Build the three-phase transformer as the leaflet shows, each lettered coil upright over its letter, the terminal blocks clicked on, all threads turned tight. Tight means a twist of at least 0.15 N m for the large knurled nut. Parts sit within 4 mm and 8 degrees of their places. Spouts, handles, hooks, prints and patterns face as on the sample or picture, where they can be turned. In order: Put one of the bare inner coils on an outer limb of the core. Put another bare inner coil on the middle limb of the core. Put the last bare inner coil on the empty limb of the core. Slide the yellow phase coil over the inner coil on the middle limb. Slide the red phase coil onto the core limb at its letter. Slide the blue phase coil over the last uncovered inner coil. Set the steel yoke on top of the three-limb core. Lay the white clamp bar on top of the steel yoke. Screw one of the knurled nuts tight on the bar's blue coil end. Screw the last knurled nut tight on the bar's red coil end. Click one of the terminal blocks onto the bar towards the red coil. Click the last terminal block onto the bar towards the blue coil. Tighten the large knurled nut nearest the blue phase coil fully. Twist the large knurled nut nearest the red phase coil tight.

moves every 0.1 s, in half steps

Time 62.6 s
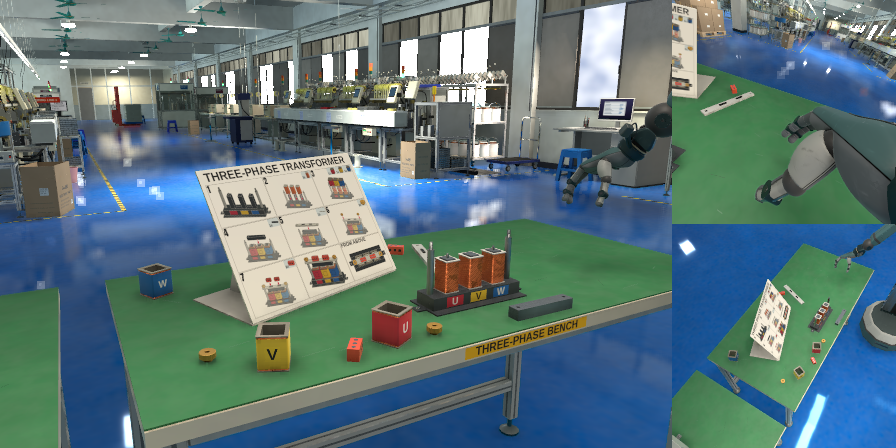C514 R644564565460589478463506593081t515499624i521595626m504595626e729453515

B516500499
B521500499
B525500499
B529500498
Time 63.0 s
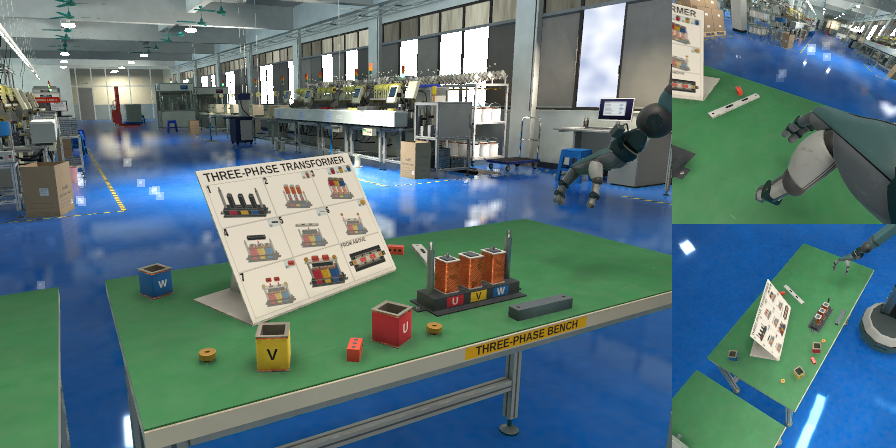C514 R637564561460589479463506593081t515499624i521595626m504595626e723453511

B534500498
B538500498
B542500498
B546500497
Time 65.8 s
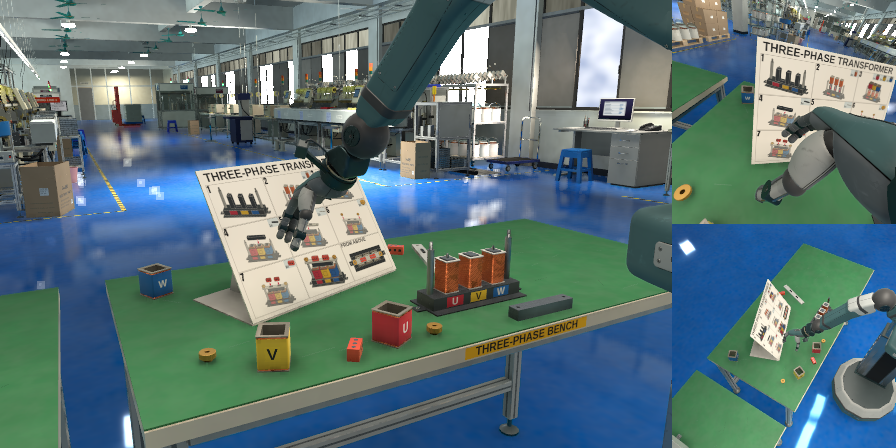C514 R477564482459589482471506595081t515499624i521595626m504595626e558453425

B570499495
B568500496
B565500497
B562500497
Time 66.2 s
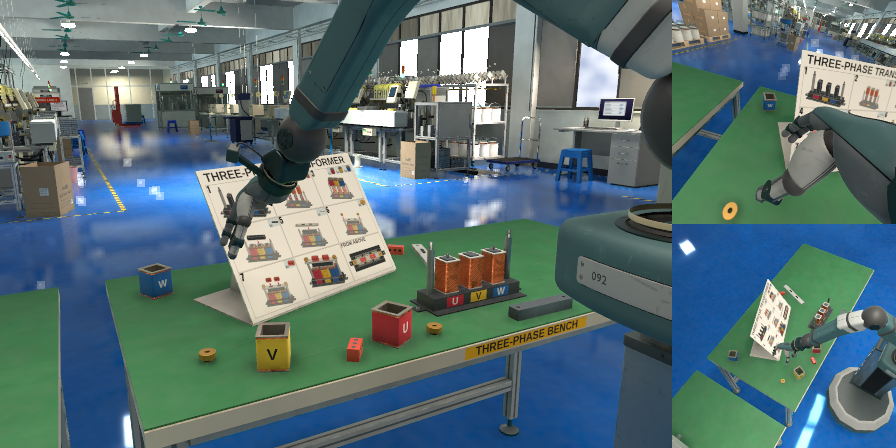C514 R450564471459589482472506596081t515499624i521595626m504595626e533453414

B559500495
B556500496
B552500497
B548500497
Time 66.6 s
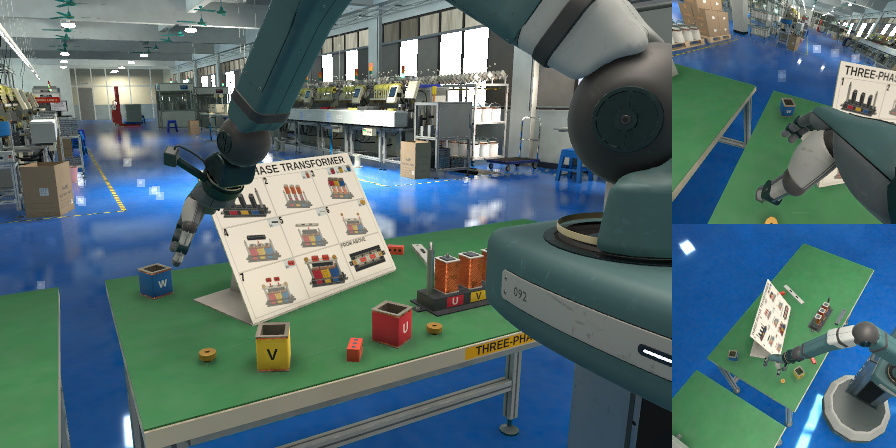C514 R433564463458589483473506596081t515499624i521595626m504595626e512453405

B545500497
B541500497
B537500497
B532500498
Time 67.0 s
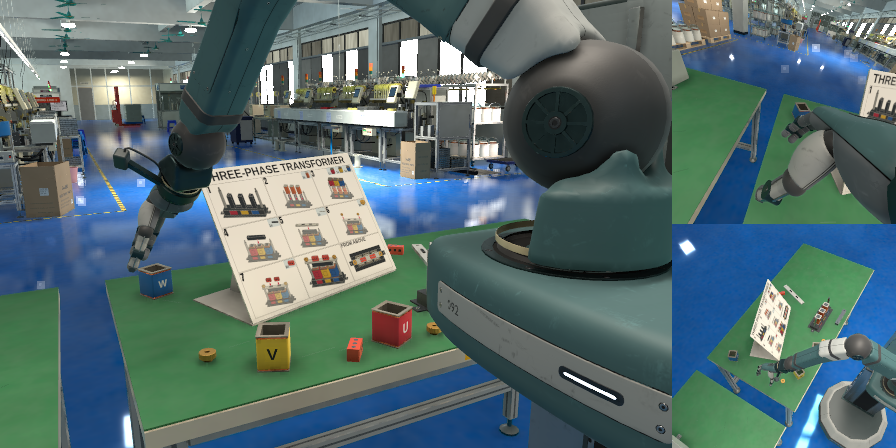C514 R417564457458589483474506596081t515499624i521595626m504595626e497453398

B528500498
B523500498
B519500499
B514500499
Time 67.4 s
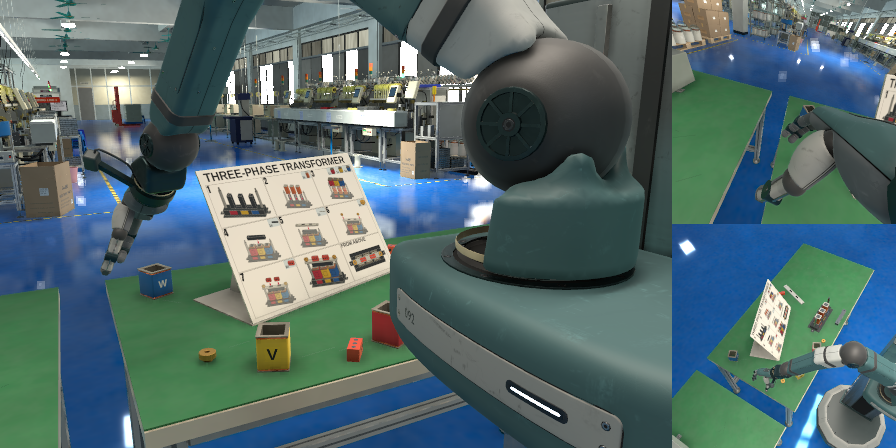C514 R409564454458589483474506596081t515499624i521595626m504595626e488453394

B509500500
hold
hold
hold
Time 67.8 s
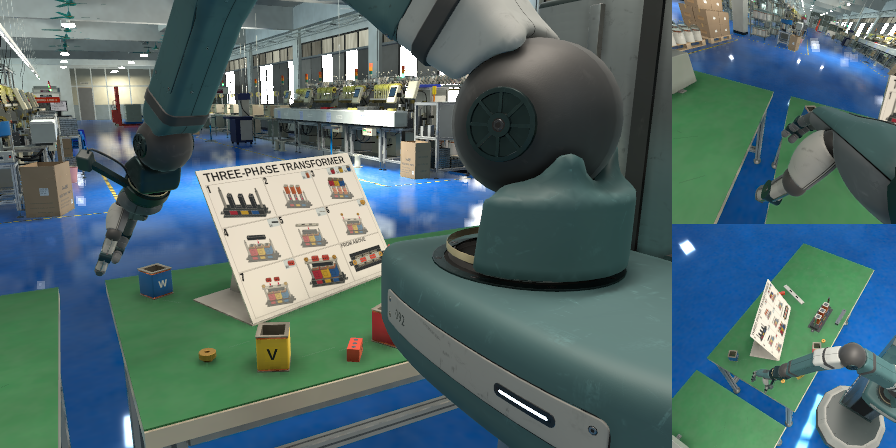C514 R408564453458589483474506596081t515499624i521595626m504595626e486453394

hold
hold
hold
hold
R518500503500502500500
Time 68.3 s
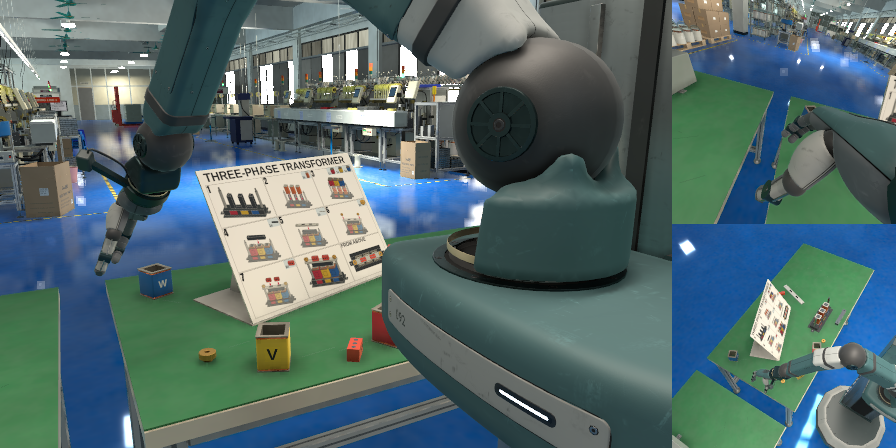C514 R408564453458589483474506596081t515499624i521595626m504595626e486453393

R538500506502504499500
R565502510502506499500
R584506511503508497500
R599512509503508497500
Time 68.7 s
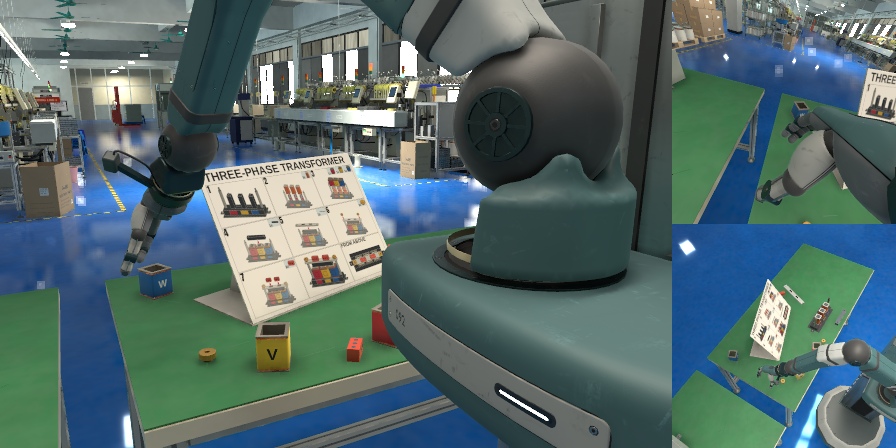C514 R417564454458590486477505597081t515499624i521595626m504595626e491450394

R604514506503510497500
R607520502503510497500
R605526500503510495500
R602532495503510495500
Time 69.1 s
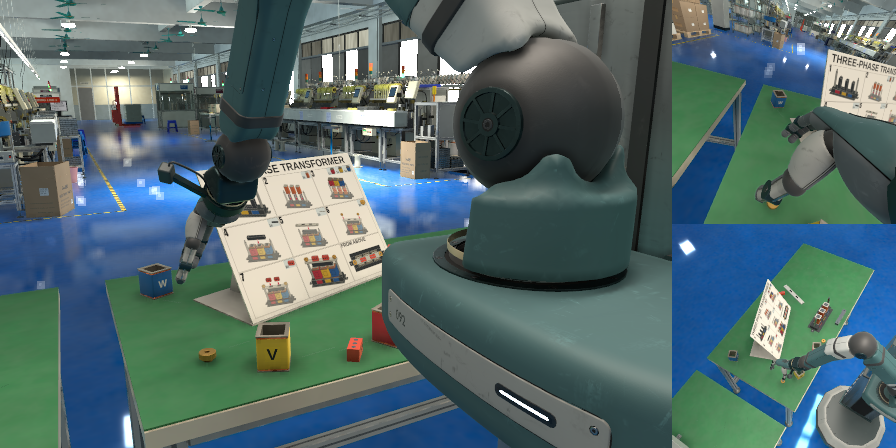C514 R438568455459591491484503599081t515499624i521595626m504595626e498446396

R601536493503510495500
R600540488503510495500
R595544485503510495500
R585544482501508496500
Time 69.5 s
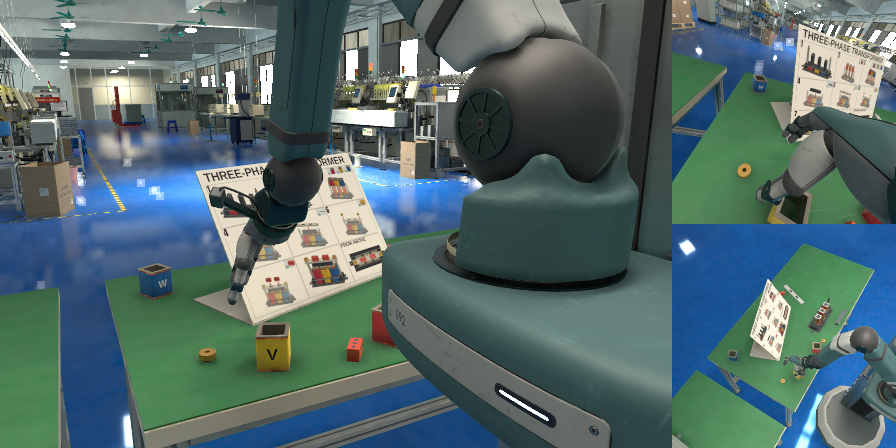C514 R461576453462592496492501600081t515499624i521595626m504595626e503447400

R572540483501508496500
R553532487501506496500
R535522492
R517510496
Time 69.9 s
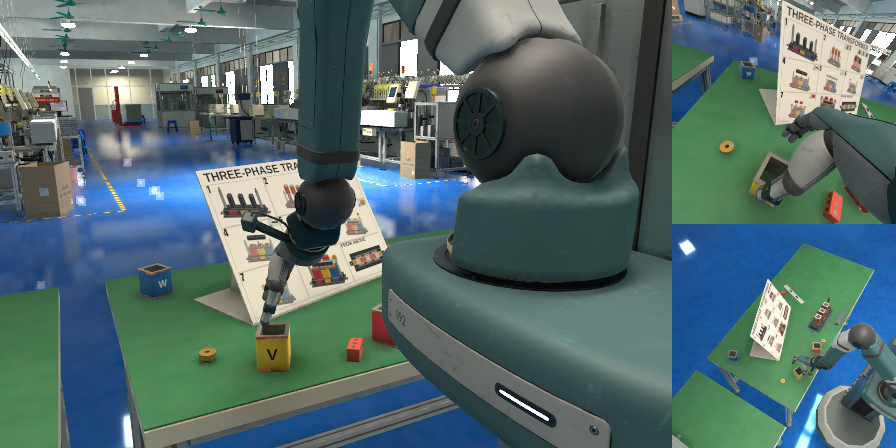C514 R472583450464593499496500600081t515499624i521595626m504595626e505449404

R509504498
R502500500500500500500
hold
hold
R500500500
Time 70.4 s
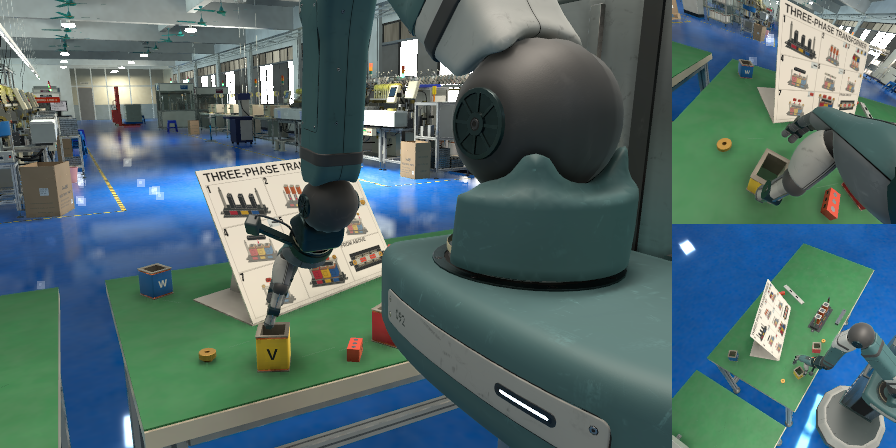C514 R473583450464593499496500600081t515499624i521595626m504595626e505450405

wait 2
R500512500500502502500t500506500i500496500m500495500
R500526498
R500538498500502502500t500506500i500496500m500495500
R500542498500502502500t500505500i500496500m500495500
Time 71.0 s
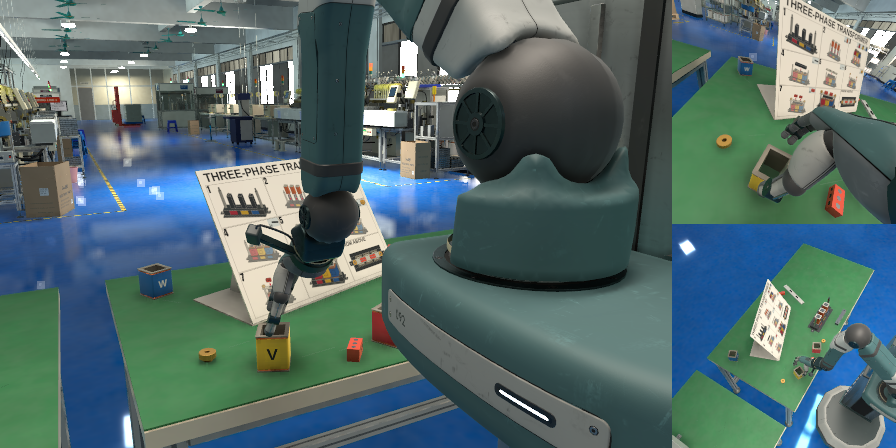C514 R473588450463593499497500600072t515504624i521591625m504590626e504454408

R500536500501502502500t500505500i500496500m500495500
R502526500t500505500i500496500m500495500
R502514500t500505500i500495500m500495500
Rt500505500i500495500m500495500
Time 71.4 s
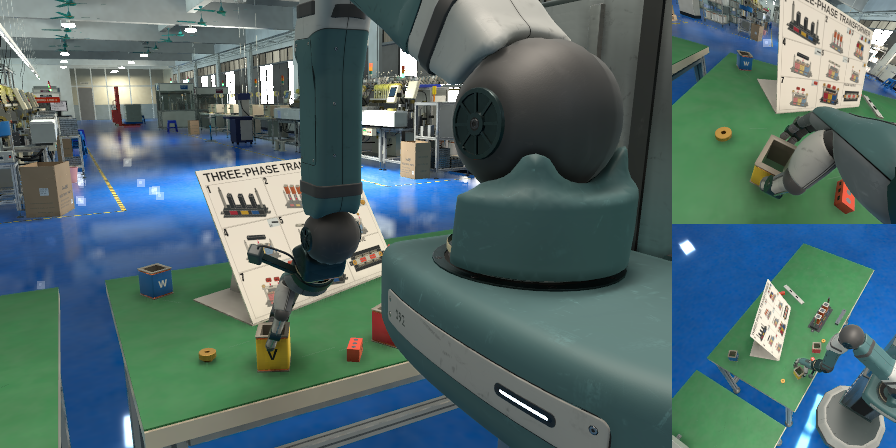C514 R473594450462593500498500600060t515510624i521586625m504584626e502459411

Rt500505500i500495500m500495500
Rt500499500i500495500m500495500
Ri500495500m500495500
Ri500495500m500499500
Ri500495500
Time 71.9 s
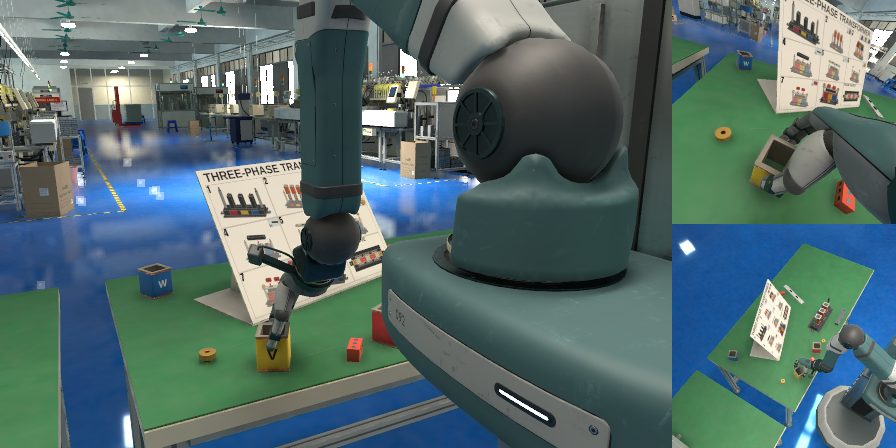C514 R473594450462593500498500600054t515510624i521578626m504578626e502459411

Rt500501500i500499500m500499500
Rt500509500i500496499m500496499
Rt501517499i500491499m500494499
R500498500t501522497i500487498m500493498
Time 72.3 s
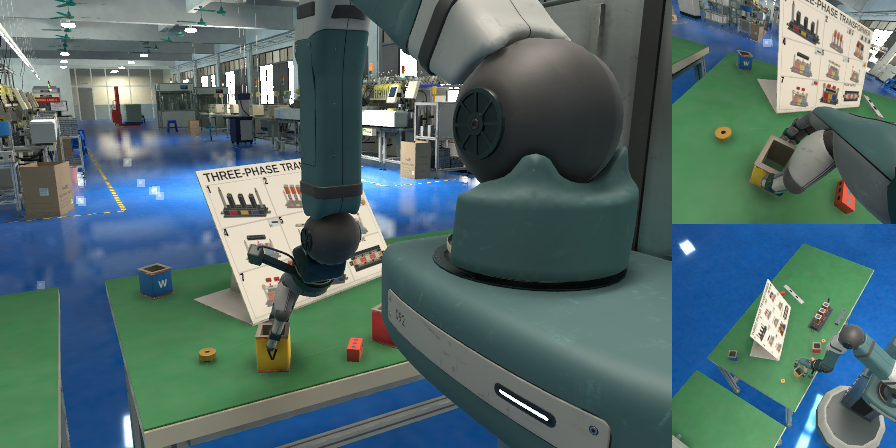C514 R473594450462593500498500600050t515512625i521577625m504578625e502459411

R500486500t501520497m500493498
R498472500t501521497i500486497m500491498
R489450495500498500500
R479434486500494500500
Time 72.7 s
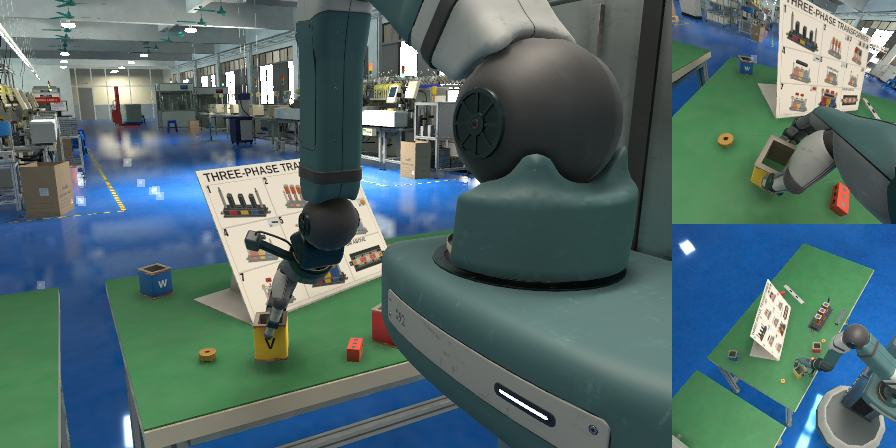C514 R472587449462592499497500600050t514512624i521576625m504577625e503455408

R461428476500488500500
R449434466500484498500
R445442465500484498500
R452452469500486500500
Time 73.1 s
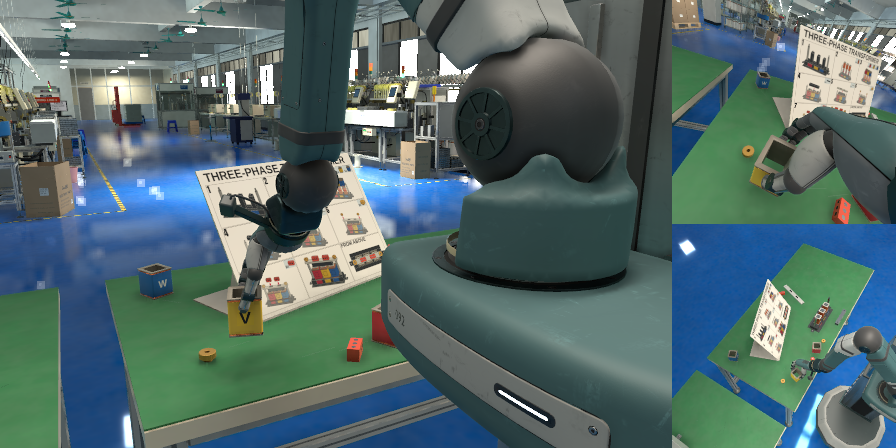C514 R462574443463593495487500599050t514512625i521576625m504577625e504444396

R465464477500490500500
R478476482500492500500
R486488490
hold
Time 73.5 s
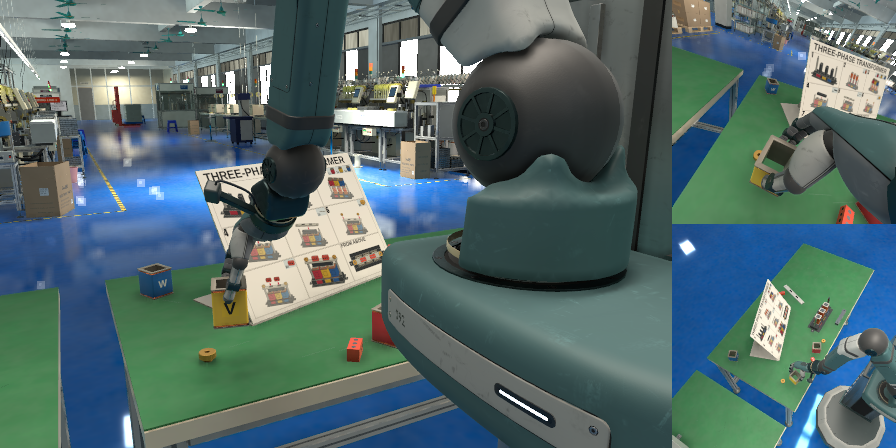C514 R458570440464593494482499598050t514512625i521576625m504577625e504440391

R498498500t503521497i499487498
hold
hold
B497500500
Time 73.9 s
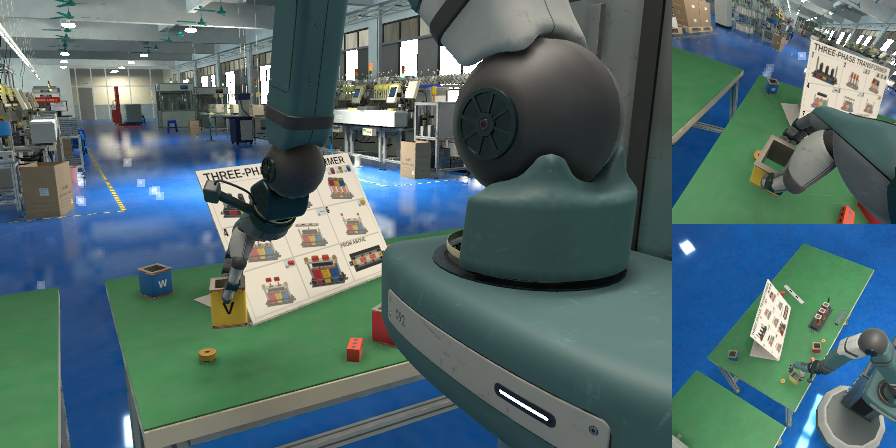C514 R458570440463593494482499598050t516512625i521576625m504577625e504440391

B491500501
B483500503
B476500505
B470500506
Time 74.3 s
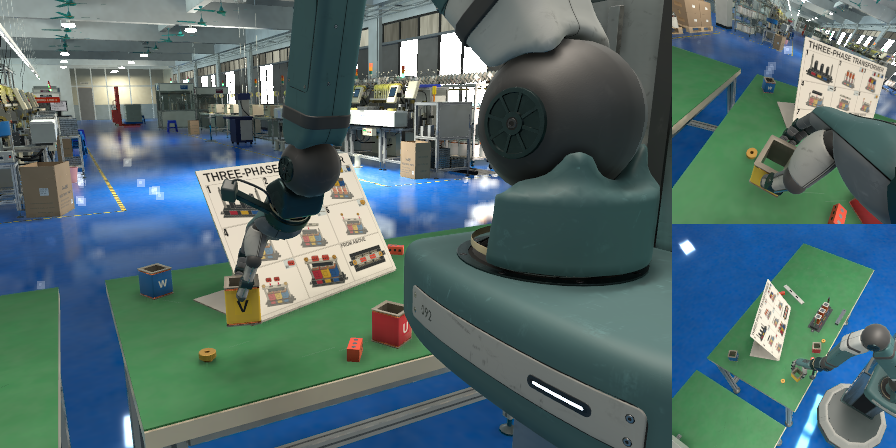C514 R464570442464593494481499598050t516512625i521576625m504577625e509440393

B464500507
B458500508
B452500509
B446499510
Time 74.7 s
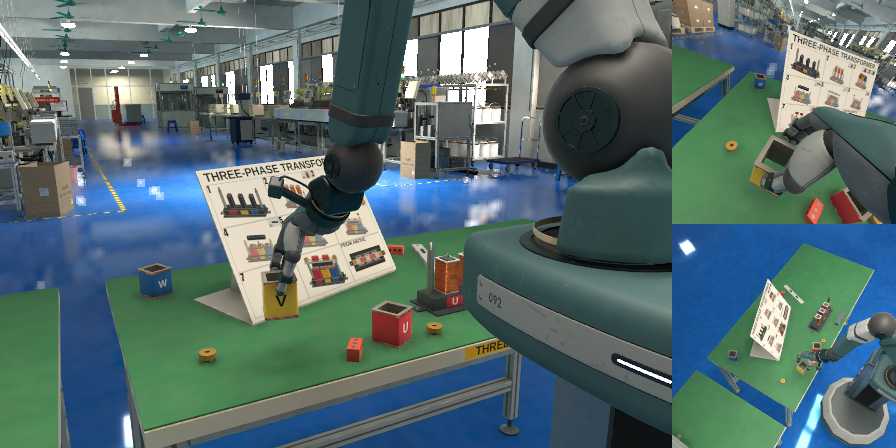C514 R478570448464593493479499598050t516512625i521576625m504577625e523440399

B441499511
B437499511
Rt500521497 B433499510
B430499512
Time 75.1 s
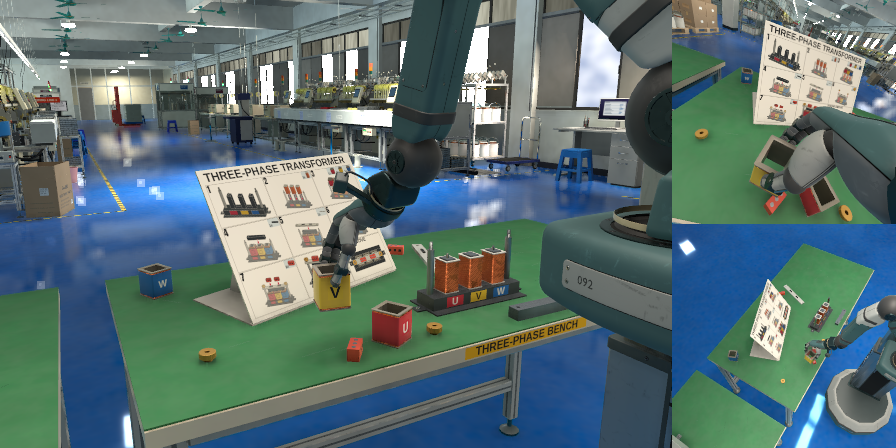C514 R499570457464593492476499597050t515512625i521576625m504577625e545440409

B427499512
B425499512
B423499513
B423499513
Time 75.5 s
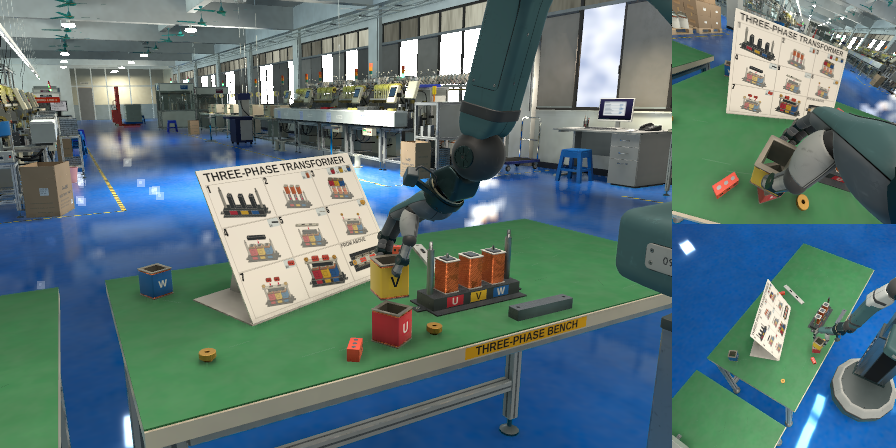C514 R523570468464593490472499596050t515512625i521576625m504577625e570440422

B422499513
B422499513
B423499513
B425499513
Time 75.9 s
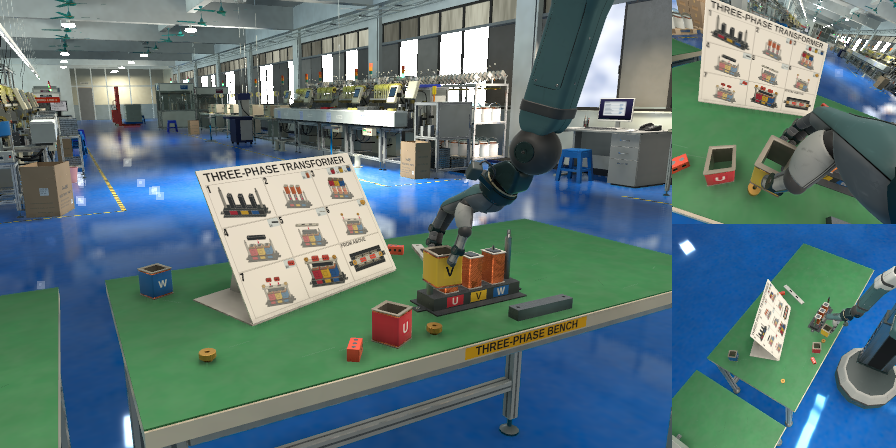C514 R548570480465593489469499595050t514512625i521576625m504577625e596440437

B428499513
B431499512
B434499511
B437499510
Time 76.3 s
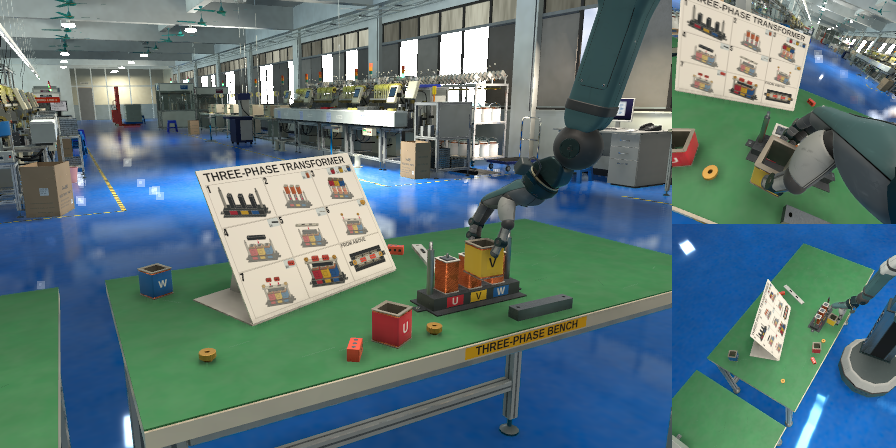C514 R569570492465593488465499594050t514512625i521576625m504577625e620440450

B442499510
B447500508
B453500507
B459500507
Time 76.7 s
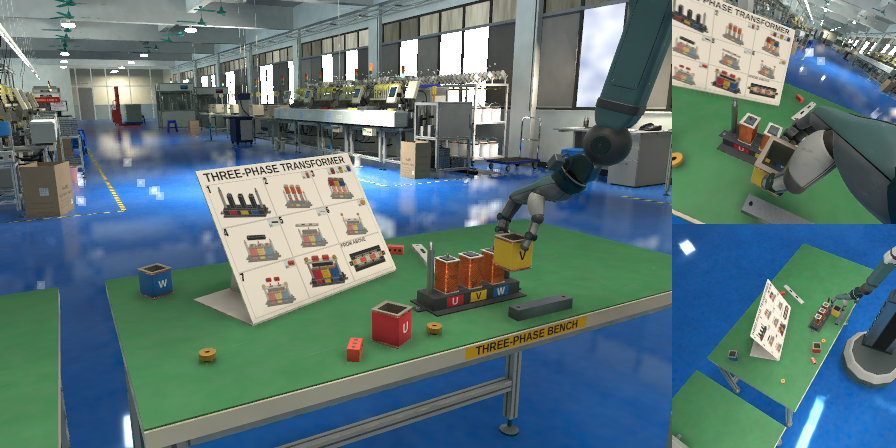C514 R585570502465593487463500593050t514512625i521576625m504577625e637440462

B465500508
B471500506
B478500505
B485500503
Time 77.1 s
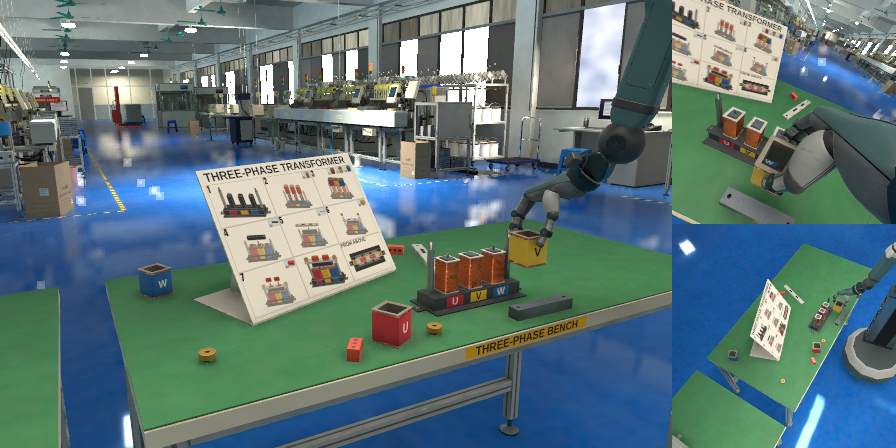C514 R593570507465593486462500592050t514512625i521576625m504577625e647440468

B491500502
hold
hold
hold
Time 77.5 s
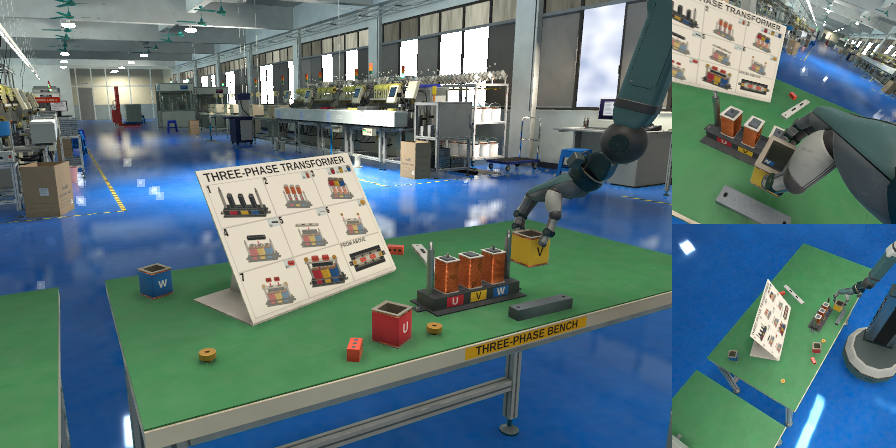C514 R594570507466593486462499592050t514512625i521576625m504577625e649440469

hold
hold
R488486505
R474474512500498500500
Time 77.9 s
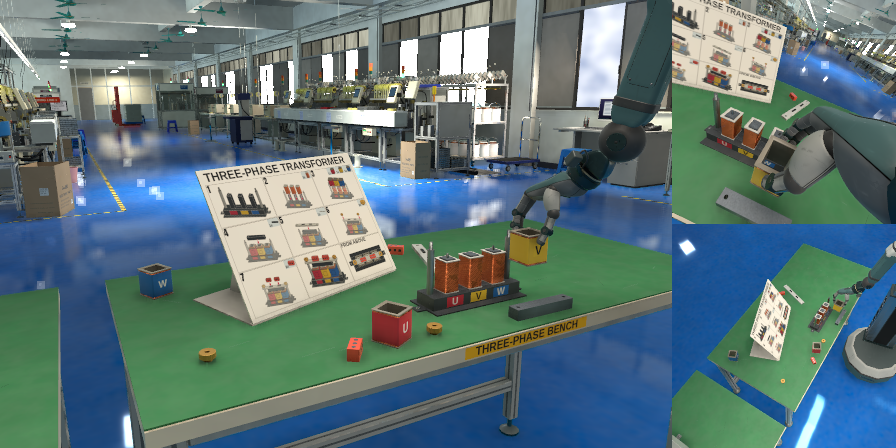C514 R593570508466593486462500592050t514512625i521576625m504577625e649440469

R453458521500496500500t502521497
R439448528500496500500
R423448534500494500500
R417460535500494500500
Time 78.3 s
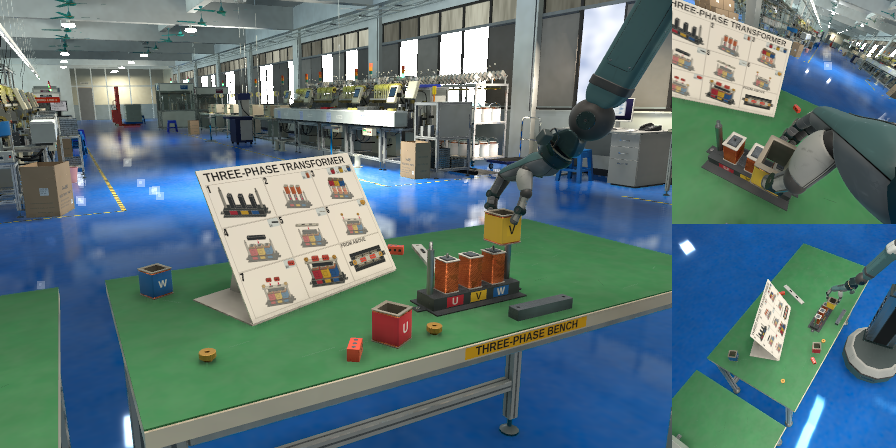C514 R579560514466593485458500591050t515512625i521576625m504577625e649438466

R420488531
R434514524500496500500
R461528515
R484526506
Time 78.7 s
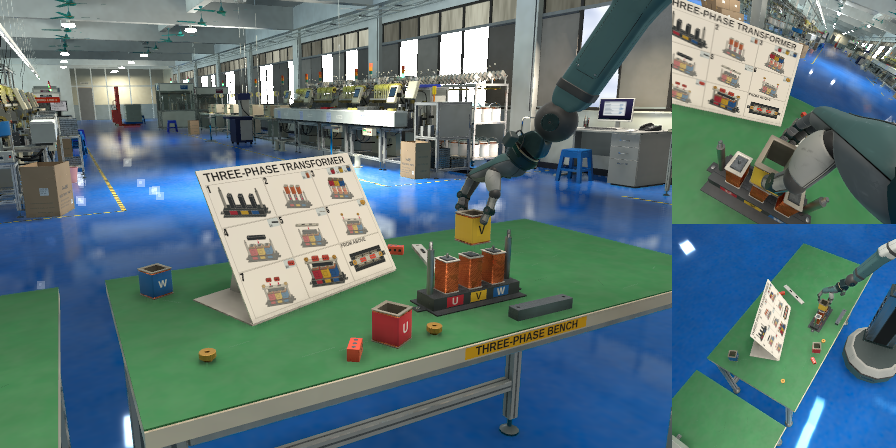C514 R567563518467593484456500590050t515512625i521576625m504577625e643444470

R498516500
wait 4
R500498500500500500500
hold
hold
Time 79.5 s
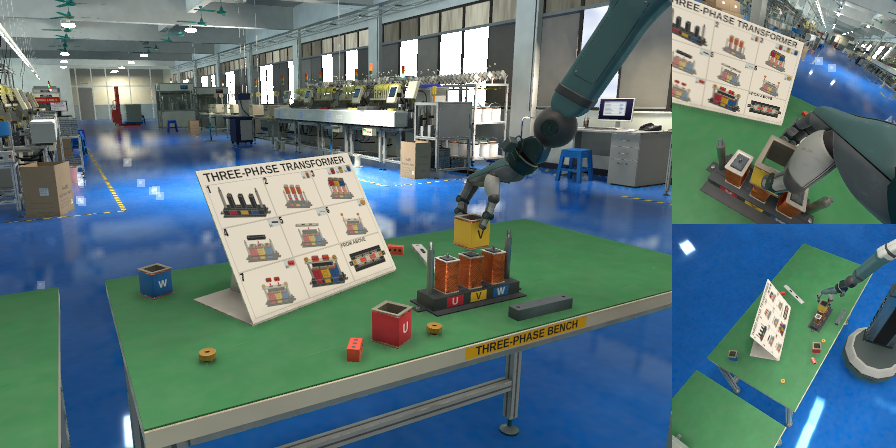C514 R567564518467593484456500590050t515512625i521576625m504577625e642446471

hold
R502508500
R502520500
R500526500
R500522500
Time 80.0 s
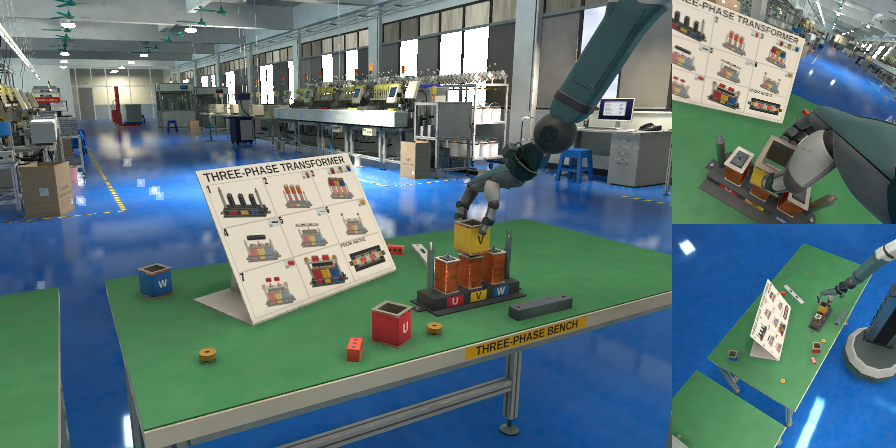C514 R567568518467593484456500590050t515512625i521576625m504577625e640448472

R500522500
R500526500
R500540500
R502552500
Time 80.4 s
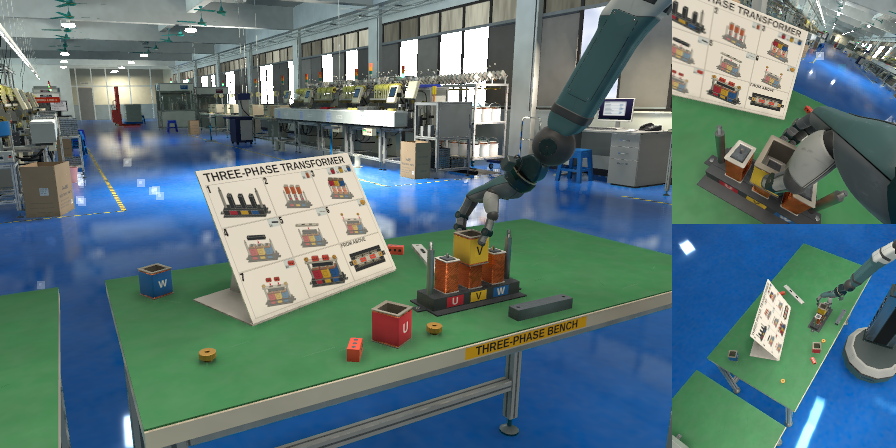C514 R567574518467593484456500590050t515512625i521576625m504577625e637452474

R502556499
R500552500
R500538500
R502522500
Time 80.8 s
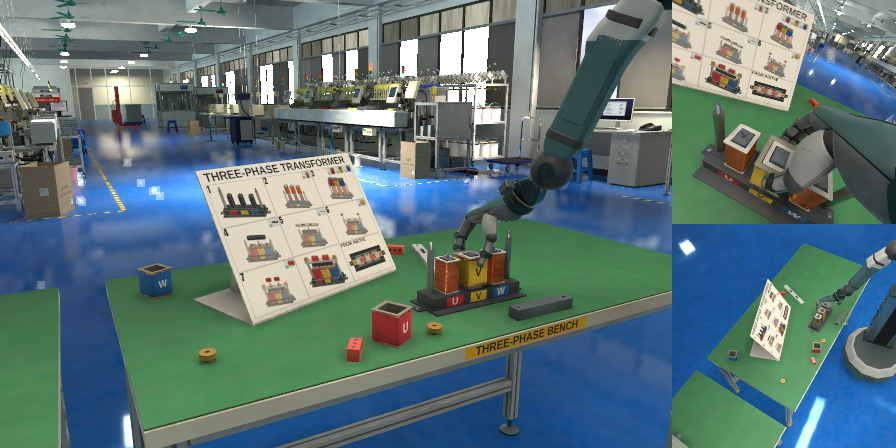C514 R567585518467593484456500590050t515512625i521576625m504577625e632459478

R502508500
hold
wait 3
Rt501511499i500493499m500496499
R500498498t500499500i500499500m500499500
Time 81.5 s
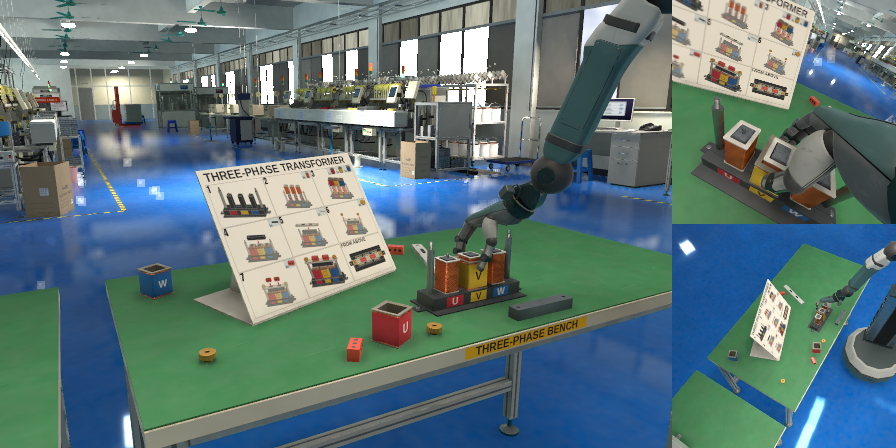C514 R567586518467593484456500590050t515512625i521576625m504577625e632460478

Rt500498500i500502500m500502500
R500494500t500496500i500504500m500504500
R500480500t500491500i500513500m500512500
R499462498t501485499i500517500m500517500
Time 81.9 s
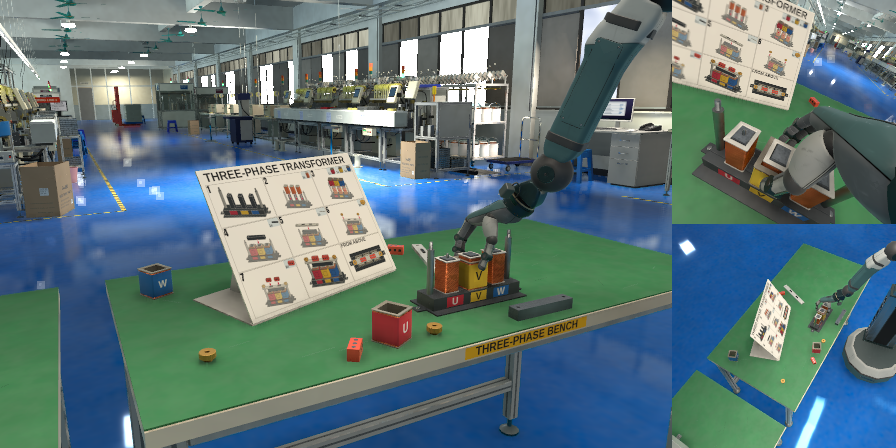C514 R567585518467593484456500590060t515507625i521582626m504582626e633459478

R483442487500496498500t500491500m500513500
R463432474500490498500t500497500i500506500
R441434458500484498500
R429444445501480496500
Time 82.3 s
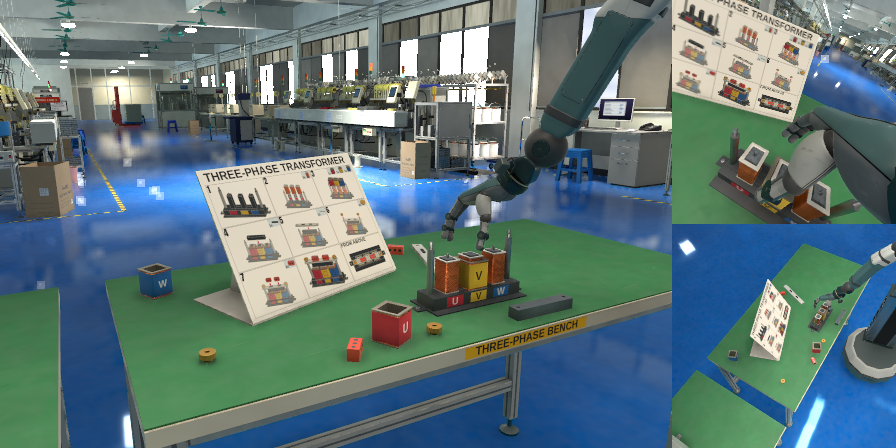C514 R563574515468593483452500588082t515498624i521595626m504595626e635452471

R423452437501478496500
R422460433500478498500
R424468427502478499500
R425474423502478499500
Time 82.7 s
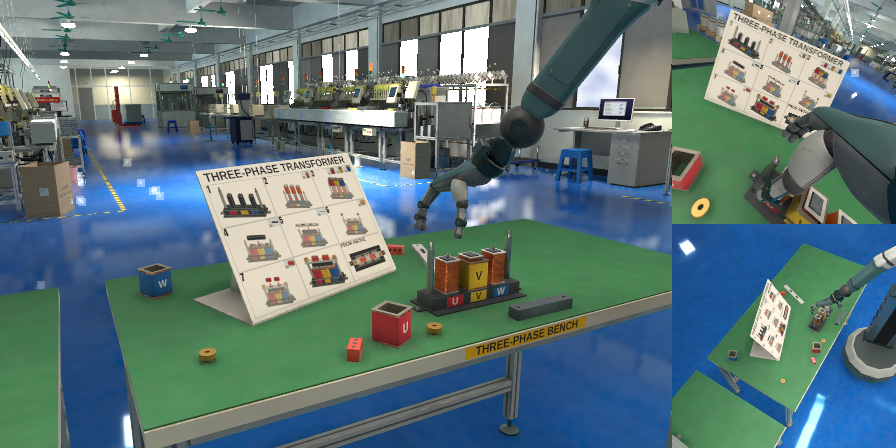C514 R546564501474594479438500578081t515499625i521595626m504595626e632450464

R426482419500478498500
R429490416500478498500
R433504413502478499500
R439520416502480499500
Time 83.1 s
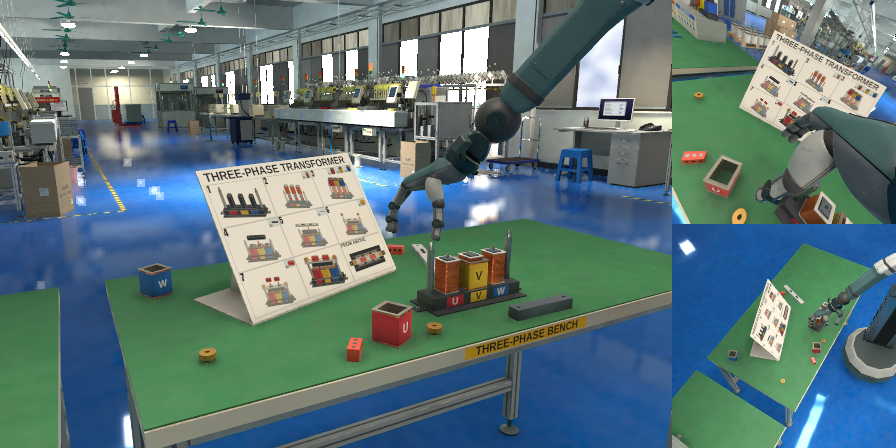C514 R531562484479595477426501568081t515499625i521595626m504595626e627453457

R448546427502484499500
R460570440500486500500
R475582459500492500500
R486578476500496500500
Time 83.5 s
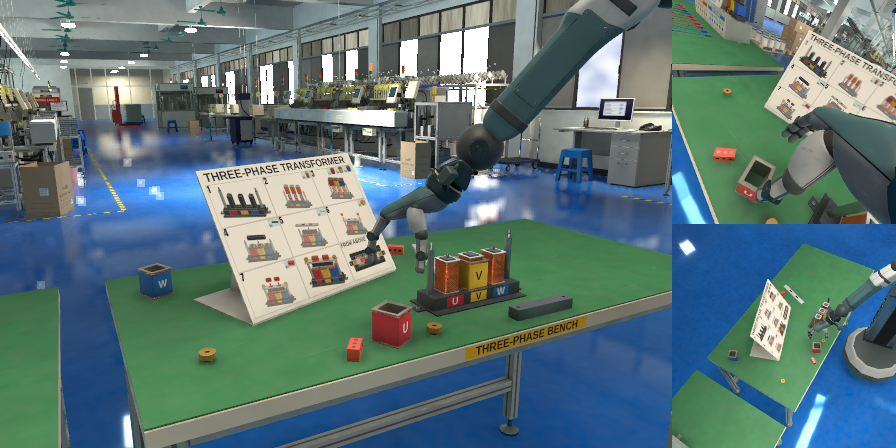C514 R523574472483595476420501560081t515499625i521595626m504595626e618463454

R494560490
R499540496
R500520500
hold
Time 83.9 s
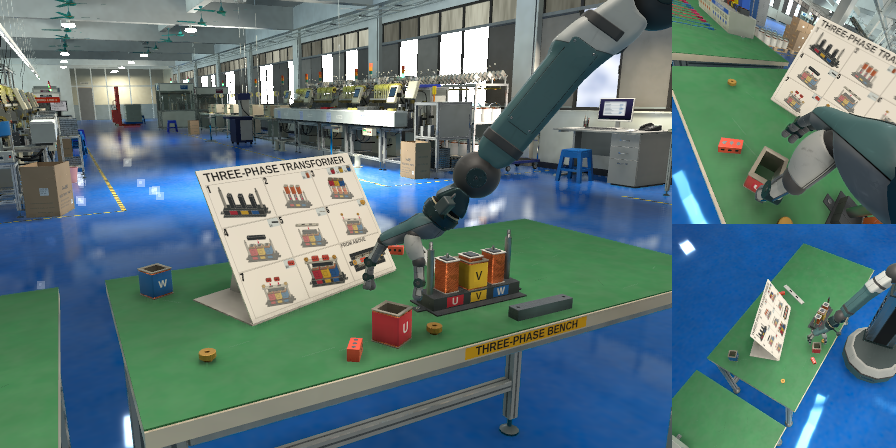C514 R522583471483595475420501560081t515499625i521595626m504595626e614469454

hold
hold
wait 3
R500510498502498500500t500504500i500497500m500496500
R499524496
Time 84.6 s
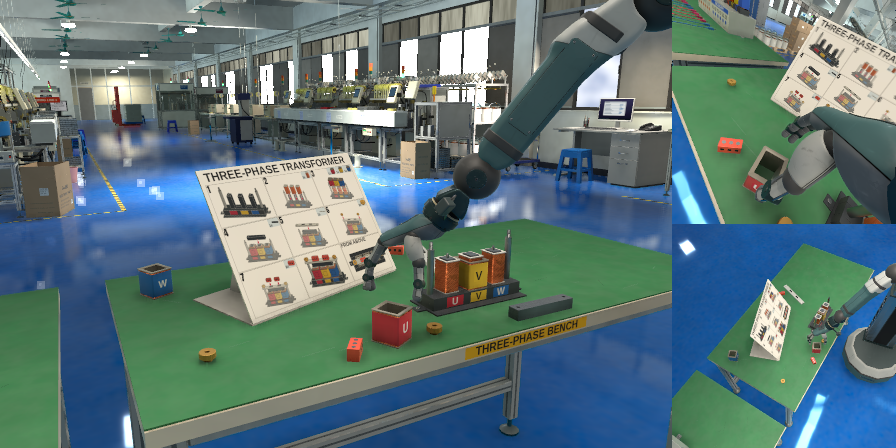C514 R522584471483595476420500559080t515499625i521594626m504594626e614470454

R499538496t500504500i500497500m500496500
R497542497t500504500i500497500m500495500
R498536500501500502500t500504500i500497500m500495500
R500524500t500504500i501497500m500495500
